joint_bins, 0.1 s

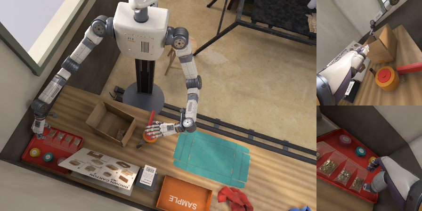R joints 29 38 -4 52 44 -46 -13, 628 -554 882, 5 -1 -100, 98 -17 5, 44, tips 15 18 124, 23 76 125, 7 77 125, -10 40 66, -21 39 60. L joints 17 28 -7 86 88 -80 -72, 523 191 963, 10 -41 -91, -21 88 -42, 30, tips 56 -104 74, 27 -144 97, 5 -153 102, -18 -145 97, -40 -123 85. Torso joints 838. Base. Camera 875 156 2241, -38 0 -92, -14 99 6

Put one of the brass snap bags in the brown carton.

129 127 128 125 128 130 126 116 128 128 128 128 128 128 128 128 128 128 128 128 128 128 128 128 128 128 128 128 128 128 80 128 128 128 128 128 128 128 128 128 128 128 128 128 128 128 128 128 128 128
